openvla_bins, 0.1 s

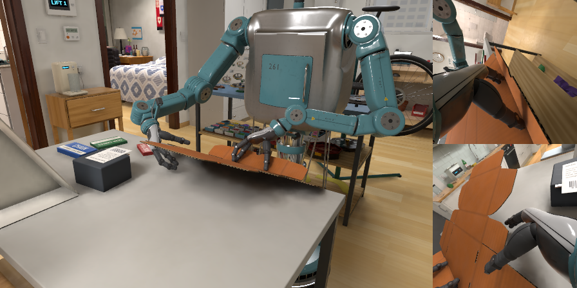R -117 29 993, 89 45 4, -27 60 -76, 96, tips 15 -12 123, 21 104 125, 4 106 125. L 118 66 1047, -33 94 -11, 83 23 -51, 96, tips 15 12 123, 21 -106 124, 4 -106 125. Base. Camera 415, 1 -94 -34

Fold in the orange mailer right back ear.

136 130 125 128 129 128 255 128 128 128 128 128 128 128 128 128 127 127 127 136 130 123 255 128 128 128 128 128 128 128 128 128 128 128 128
